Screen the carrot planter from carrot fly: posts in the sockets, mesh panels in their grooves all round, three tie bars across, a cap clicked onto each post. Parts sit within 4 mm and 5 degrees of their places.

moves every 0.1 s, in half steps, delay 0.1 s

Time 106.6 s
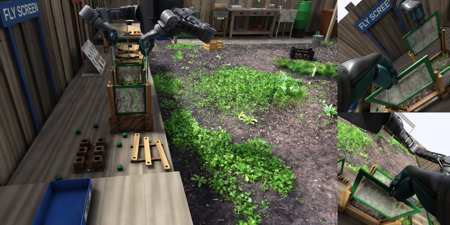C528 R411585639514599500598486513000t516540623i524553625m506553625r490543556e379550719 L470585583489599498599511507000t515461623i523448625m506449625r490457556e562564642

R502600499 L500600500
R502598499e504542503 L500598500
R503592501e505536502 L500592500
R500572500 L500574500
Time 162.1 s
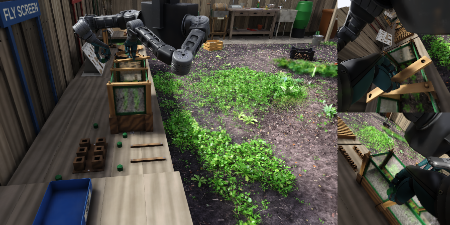C528 R400600619500600500589500546016t515531624i524562625m506562625r490543556e363557690 L447595615500600500547500412019t515472625i524437625m505437625r489457556e517578535

B481483466
B472475449
B466468436
B463462430
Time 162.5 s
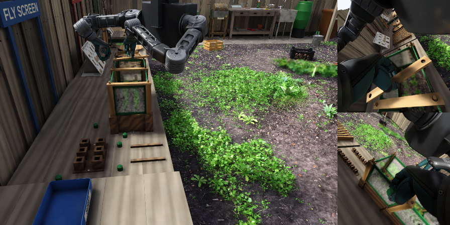C528 R396600639500600500593500537016t515531624i524562625m506562625r490543556e368557719 L442595631500600500538500407019t515472625i524437625m505437625r489457556e501578547

B464460429
B469461434
B476467444
B484475459
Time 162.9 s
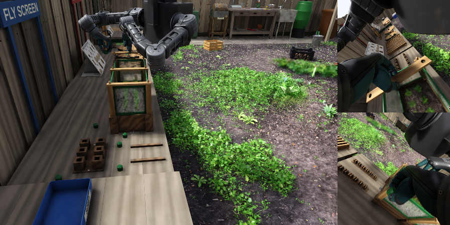C528 R391600680500600500598500519016t515531624i524562625m506562625r490543556e378557762 L435595663500600500520500402019t515472625i524437625m505437625r489457556e477578568

B492487478
hold
hold
L501500496
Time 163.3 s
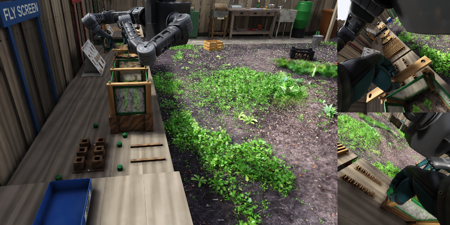C528 R391600692500600500599500513016t515531624i524562625m506562625r490543556e381557770 L434595672500600500514500401019t515472625i524437625m505437625r489457556e473578573

hold
R500500503
hold
hold
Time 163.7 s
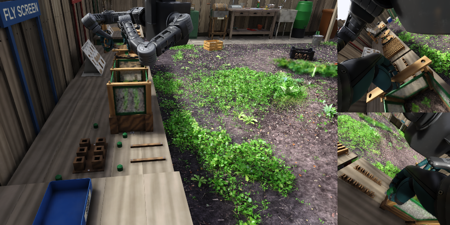C528 R391600691500600500599500513016t515531624i524562625m506562625r490543556e380557770 L434595672500600500514500401019t515472625i524437625m505437625r489457556e473578572

hold
L499502502
L497518503500502500500
L498536506
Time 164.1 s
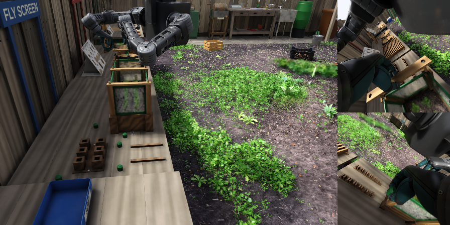C528 R391600691500600500599500513016t515531624i524562625m506562625r490543556e380557770 L434595672500600500514500401019t515472625i524437625m505437625r489457556e473578573

L499542507501502498500
L499538504
L499532502500502500500
L500530500
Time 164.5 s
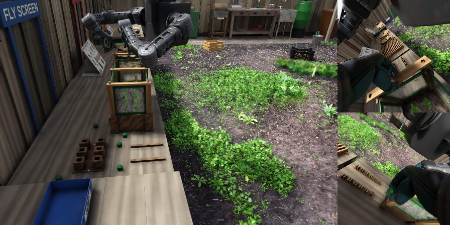C528 R391600691500600500599500513016t515531624i524562625m506562625r490543556e380557770 L433603673500600500513500401019t515472625i524437625m505437625r489457556e475582573

L500530500
L500532500
L500520500
L500508500
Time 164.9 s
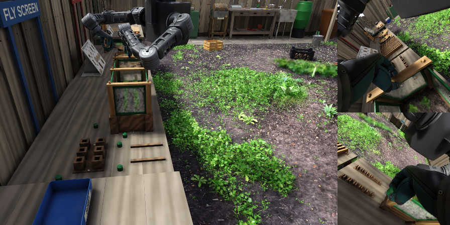C528 R391600691500600500599500513016t515531624i524562625m506562625r490543556e380557770 L433609673500600500512500401019t515472625i524437625m505437625r489457556e476585573

hold
Lt502464485i497519493
Ri496480492
Lt501481494i498510497m500510496
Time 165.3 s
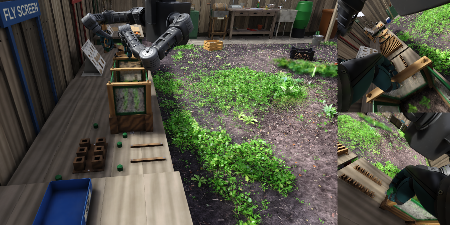C528 R391600691500600500599500513016t515531624i524562625m506562625r490543556e381557770 L433610673500600500512500401019t514472625i523437625m505437625r489457556e476585573

Lt501500500i501500500m500501500
L500498500t501502500i500498500m500498500
Lt501503500i501495500m500496500
L500484500t500508499i500489499m500489499r500501502
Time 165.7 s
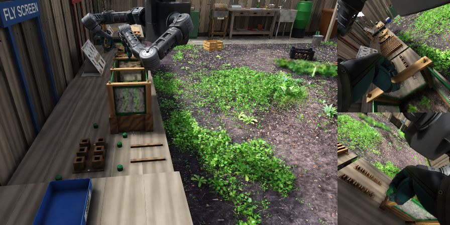C528 R391600691500600500599500513016t515531624i524562625m506562625r490543556e381557770 L433609673500600500512500401025t515475625i524435626m505435626r489457556e476584573

L500462500t500511499i500487499m500487499r500501505
L501446493500498500500t500507500i500491500m501490500r500501506
L501448477500496500500m501496500r501501505
L503464454501492498500t500499500r501501505
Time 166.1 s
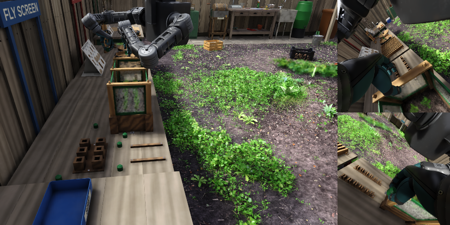C528 R391600691500600500599500513016t515531624i524562625m506562625r490543556e381557770 L433601671500600500514500401046t515484624i524423625m506423625r490459562e475581572

L504482432501488498500i500501500r500501504
L505492409503484500500r500501503
L507494392503482500500
L508496382504480498500
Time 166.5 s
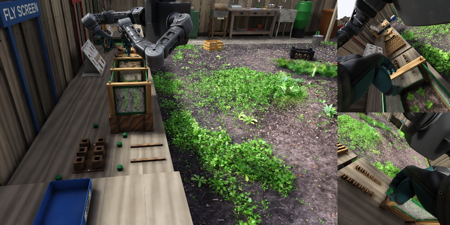C528 R391600691500600500599500513016t515531624i524562625m506562625r490543556e381557770 L434598654500600502523502403044t515483624i524424625m506423625r490460566e489580562

L508496379504480498500
L506496381504480498500
L506494381503478497500
L505496379503478497500
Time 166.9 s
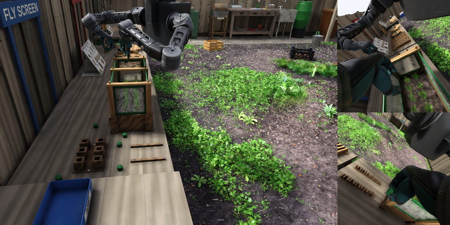C528 R391600691500600500599500513016t515531624i524562625m506562625r490543556e381557770 L436597630500600505537505407044t515483624i524424625m506423625r490460566e510577554

L506496378503480497500
L508496379504480498500e587470486
L506494381504480498500e579466489
L506494381503478497500
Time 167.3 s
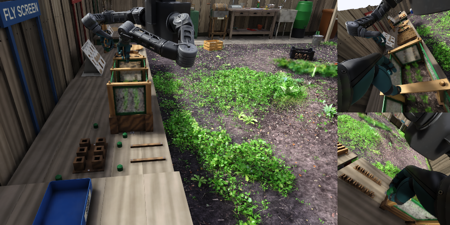C528 R391600691500600500599500513016t515531624i524562625m506562625r490543556e381557770 L437596606501600509550507414044t515483624i524424625m506423625r490460566e528571551

L505494379503478497500
L506496381503478497500
L508496379503480497500
L508496379503480497500
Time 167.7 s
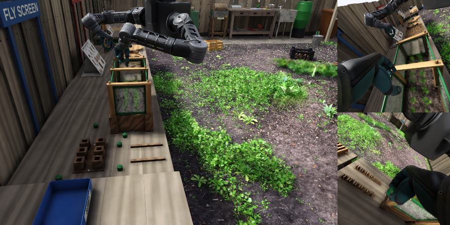C528 R391600691500600500599500513016t515531624i524562625m506562625r490543556e381557770 L439595582501599511563508422044t515483624i524424625m506423625r490460566e538567550

L506494378503480497500
L505494379503480497500
L506494381504480495500
L506500381504478495500
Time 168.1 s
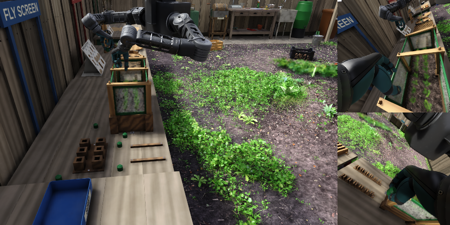C528 R391600691500600500599500513016t515531624i524562625m506562625r490543556e381557770 L440594558502599514573508432044t515483624i524424625m506423625r490460566e540565550

L506508381504476495500e490494496
L506532391502474494500e491498498
L504562410502472494500
L503592439502474494500
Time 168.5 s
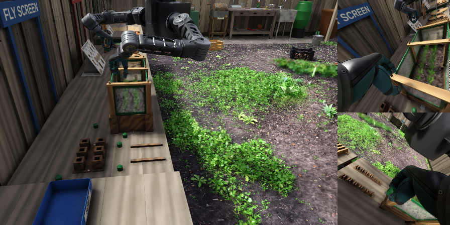C528 R391600691500600500599500513016t515531624i524562625m506562625r490543556e381557770 L441599536502598518584508446044t515483624i524424625m506423625r490460566e538565550

L502610467504476495500
L501618487504478495500
L500622497501478496500
L500622500501480496500
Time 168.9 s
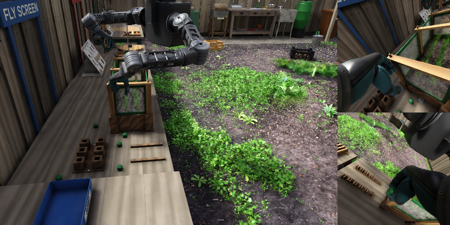C528 R391600691500600500599500513016t515531624i524562625m506562625r490543556e380557770 L442622532503598521592506460044t515483624i524424625m506423625r490460566e539572552

L500620500502480494500e498530511
L498620499504480495500e491532511
L498620499504478495500
L500620500501480496500
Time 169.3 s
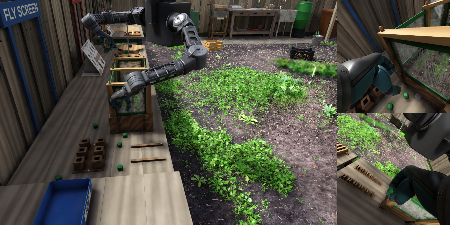C528 R391600691500600500599500513016t515531624i524562625m506562625r490543556e380557770 L442646532503597524596503474044t515483624i524424625m506423625r490460566e537579554

L500616500501480496500
L499600502501482496500
L500576500501486496500
L500546500500492497500
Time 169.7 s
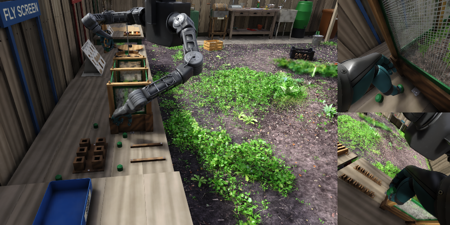C528 R391600691500600500599500513016t515531624i524562625m506562625r490543556e380557770 L442666532503597525599500486044t515483624i524424625m506423625r490460566e533587558

L501522498
L498504499
hold
hold
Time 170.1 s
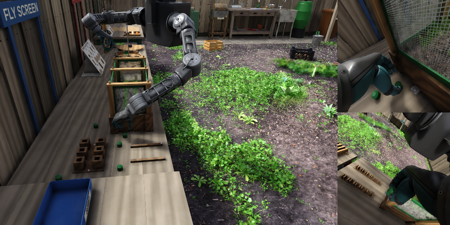C528 R391600691500600500599500513016t515531624i524562625m506562625r490543556e380557770 L442669532503597525599500487044t515483624i524424625m506423625r490460566e533588558

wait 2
R513494482 L503512500t500496500i500505500m500505500
R527488463 L504528498502500501500
R539486449 L504542498t500496500
R539486449t505531487i496479492 L501546498t500496500i500504500m500505500
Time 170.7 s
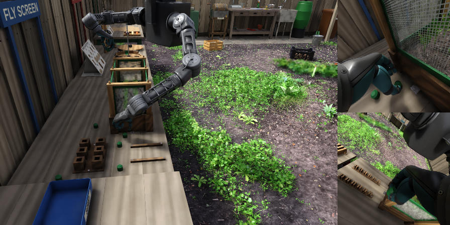C528 R394598686500600500599500513016t515531624i524562625m506562625r490543556e378558765 L442673532503597526599500487037t515480624i524428625m506428625r490460566e531590559

R538488451 L500542503i500504500
R535490451 L500532503t500497500i500504500m500504500
R535496451 L500516500t500496500i500504500m500505500
R535504454e485508450 Li500504500
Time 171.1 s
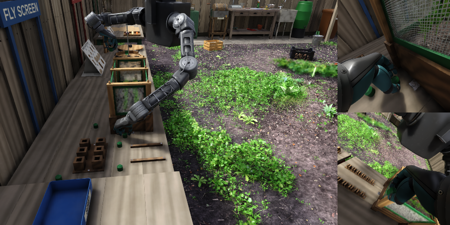C528 R402596676500600500599500513016t517530624i523562626m506561625r490543556e374561754 L442680532503596526599500487029t515476624i524432625m506432625r490460566e528594561

R527514463t502532486i498480491 Lt500496500i500504500m500505500
R518522476 Lt500496500i500504500m500505500
R509518489 L500502500t500496500i500504500m500505500
Lt500501500i500505500m500499500
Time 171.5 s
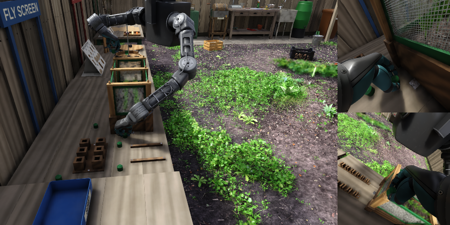C528 R407599670500600501599500513016t516530624i525561625m506561625r490543556e372563748 L442680532503597526599500487021t516473625i524437625m506437626r490460566e527594561

Ri495480491 Lt500498500i500501500m500501500
R500500500 Lt501485496i499505498m500507497r500500499
Lt502472490i498510495m499513494r500500497
Rt504533486i498481492 L500496500t502474491i498511496
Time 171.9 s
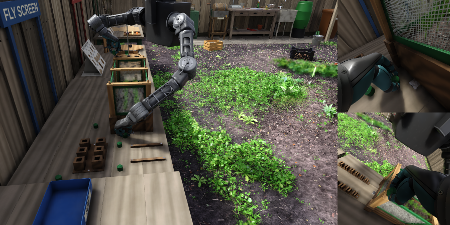C528 R407600669500600500599500513016t515529624i522561625m505560625r490543556e372563748 L442680532503597526599500487019t516472624i524438625m506438625r490460565e527594561

L500474500i498512496m499513494r500500497e515482486
L500446500t502476491r500500497
L501414498500502500500t502475491i498513496
L501396498500506500500t502474491r500500497
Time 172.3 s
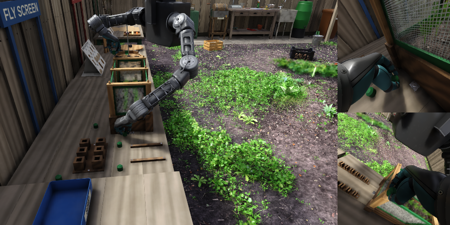C528 R407600669500600500599500513016t514530624i525560625m506561625r490543556e372563748 L442674532503597526599500487017t516471624i524439625m505438625r490460561e532589558

L498384499500508500500t502472490i497514495m500514494r500499497
L498382499500508500500t503469487i497515494m500516493
L500380500500508500500t503467486i497516493m500517492r500499498
L502380501501508498500r500499498e520450483
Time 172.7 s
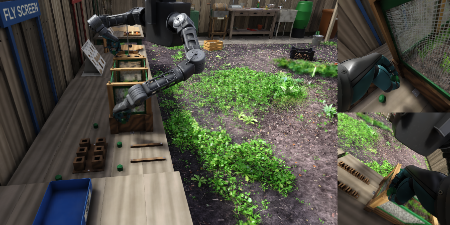C528 R407600669500600500599500513016t514530624i525560625m506561625r490543556e372563748 L442651532504597525598500482017t515471624i524439625m506438625r490459558e539579555

Ri495480492 L500380500503508500500e516448485
L500380500503508500500t504466485r500499499e511456488
L500382500500508500500
Ri499481492 L499382502500508500500
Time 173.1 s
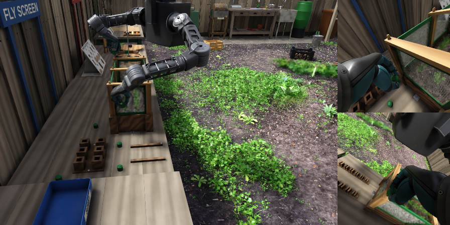C528 R407600669500600500599500513017t515529624i521561625m505560625r490543556e372563748 L443627532506597525597500477017t515471624i525440625m507438625r490458556e541570552

L503382503500508500500
Rt501527490i500485494m500488494 L512384508500508500500
Rt500524492i499486495m500489495 L537400522501508498500
L562422536501510498500
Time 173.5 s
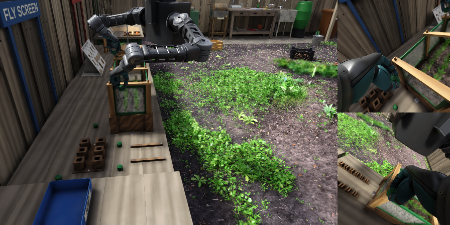C528 R407600669500600500599500513017t516529624i522561625m506561625r490543556e372563748 L444603533507597524596500472017t515470624i525439625m507438625r490458556e544563551

L584458550501510498500
L594490556502510501500
Rt503526491 L597510559503508500500
L594516556503508500500t506466485i496516494r500499499
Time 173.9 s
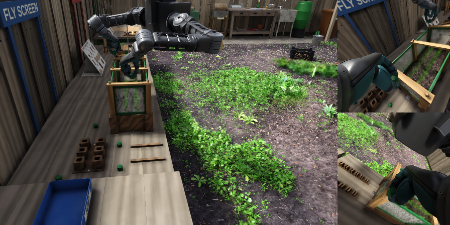C528 R407600669500600500599500513017t514529624i524560625m506561625r490543556e372563748 L461596543508597524594500465017t515470624i525439625m507438625r490458556e562551557

Rt504527490i497486494m500488494 L575516545
Rt504528490 L552512532500504500500
Rm500487494 L525506517
Rt504529489
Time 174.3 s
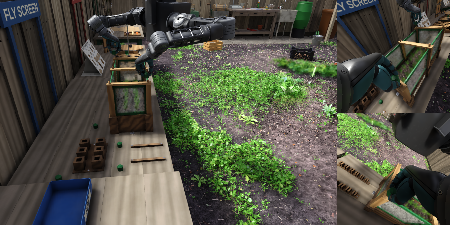C528 R407600669500600500599500513017t514529624i523560625m507561625r490543556e372563748 L474599551510597524593500462017t517470624i524439625m507438625r490457555e572540563

Rt503526491i498488495m499489495 L501500498
hold
Lt503467485
R500506500 L501504498
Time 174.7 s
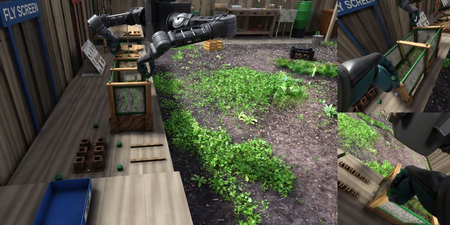C528 R407600669500600500599500513017t514529624i523560625m506561625r490543556e372563748 L475599551510597524592500462017t517470624i524438625m507438625r490457555e572540563

R503516500 L503514497
R506524500497500500500 L504522498
R506526500 L503526500
R503524503 L502524501
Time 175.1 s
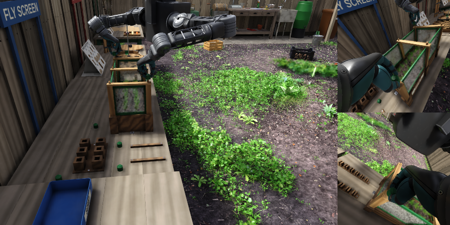C528 R408603669500600499599500514017t514529624i522560625m506561625r490543556e373565749 L475602551510597524593500462017t516470624i524438625m507438625r490457555e572540563

R500524503 L502526501
R502524504 L503534505
R503522505 L503536508
R502524504t504529489i498487495m500488495 L503522503
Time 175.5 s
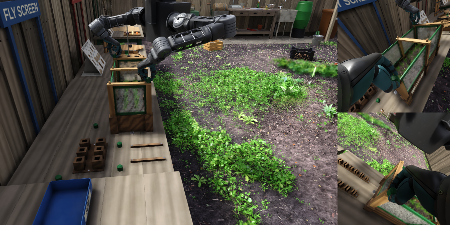C528 R408607670500600499599500513017t514529624i522560624m506561624r490543556e373566750 L475605551509597524593501462017t517470624i524438625m507438625r490457555e572540563

R502522504t504532487i499486495m499486494
Rt505535485i499485495m499485494
hold
hold
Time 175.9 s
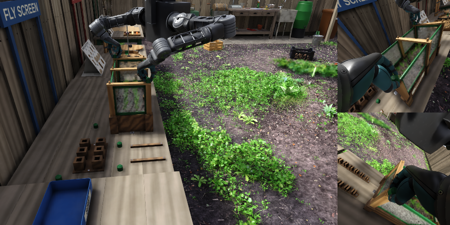C528 R408608670500600498599500514016t515529624i524559624m505561624r490543556e373566750 L475606551508597524593501462017t517470624i524439625m507438625r490457555e572540563

R502514504t503526490i498489496m500488495 L507514504t501474491i498513496m499513495
R500510503t501509498i499496499m500496499 L505512504t500491498i499504499m500505499
R502508501t500499500i500501500m500501500 L503510503t500501500i500499500m500499500
R502506501t500497500i500503500m500503500 L502506501t500503500i500497500m500497500
R500504500t500496500i500506500m500505500 L498498499t500505500i500495500m500495500
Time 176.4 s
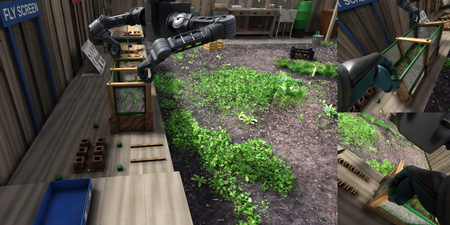C528 R408608670500600499599500513018t515527624i524559624m505562624r490543556e373566750 L475607551509597524593501462019t517472624i524438625m507438625r490457555e571541563

R498496499t500488500i501518501m500515501r500498504 L498490499t499516500i500482500m500482501r500502504
R498474499t500489500i501521501m501513501r500497506 L498470499t498517500i500482500m500477500r500503506
R497452497t500493500i499519501m501509501r500497507e494478492 L501450498t498512500m500485500r500502508
R494444492500502500500t500499500i499504500r500499506e492474488 L497446492500498500500i500495500m500496500
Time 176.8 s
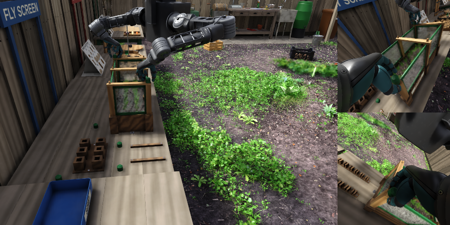C528 R408605670500600499599500513045t515517624i525577625m506575625r490541560e373564749 L475603551510597524592500462052t516487624i524421625m507418625r490459560e572540563

R486454482500504500500i499497500r500500504 L489458482r500500505
R474480466500508500500 L478488467497496500500
R462504453500512500500r500500501 L466516454494494500500
R446522434500516500500r500500501 L453538438492490501500
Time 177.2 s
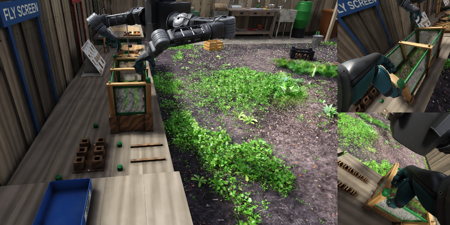C528 R404597665500600499600500510045t515517624i524577625m506576625r490540565e371563744 L472597547509597523593500464056t515489624i524418625m507418625r490460566e569544560

R437528420500518500500 L443548426490488502500t500499500
R432532411500520500500e494512431 L437554421489486501500
R432534411500520500500e495506429 L431554421489486501500e433560473
R431538412499522502500 L423556433487486502500e428554476
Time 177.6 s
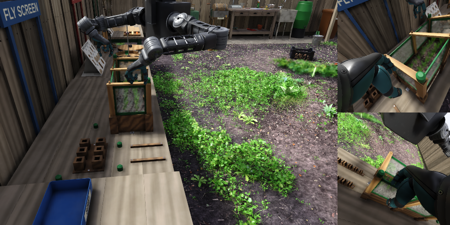C528 R392603649501600500600499497045t515517624i524576625m506576625r490540566e370565731 L461606532507598518596498472055t515488624i524418625m507418625r490460566e557558554

R434544415499522502500 L413554448486484504500
R441564424499524502500 L405556472487484502500
R452584439499524502500 L397552490487484502500
R468600458499526502500 L394550508489486504500
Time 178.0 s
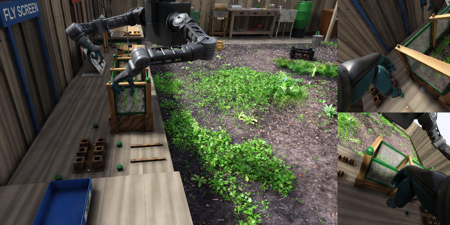C528 R379614634501600500598499481045t515517624i524576625m506576625r490540566e372569719 L443617523504599511598498482055t515488624i524418625m507418625r490460566e541568551

R481610476499524502500e512538489 L394546521488486505500
R492616488499522502500e514540502 L396544528488486505500
R497618497499522502500e516544506 L403540529489486504500
R501618498499522502500e519546506 L421530524492490503500
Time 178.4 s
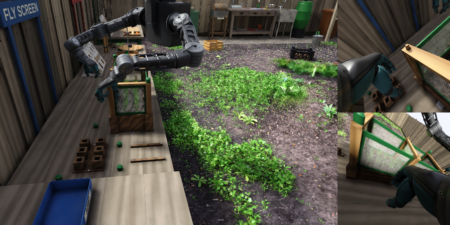C528 R375635629500600500594500466045t515517624i524576625m506576625r490540566e374577718 L422627526501600504600499492055t515488624i524418625m507418625r490460566e527574552

R501618498500522500500e520546502 L444524515495492503500
R501614498500520500500e522546496 L472512507
R501608498498520499500e524544494
R501586498499516502500
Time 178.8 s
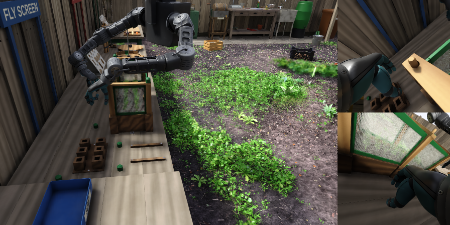C528 R375659629500600501588500452045t515517624i524576625m506576625r490540566e379586717 L412631529500600501600500497055t515488624i524418625m507418625r490460566e522577552

R500562500499510502500
R498530499499506502500
R498510499
hold
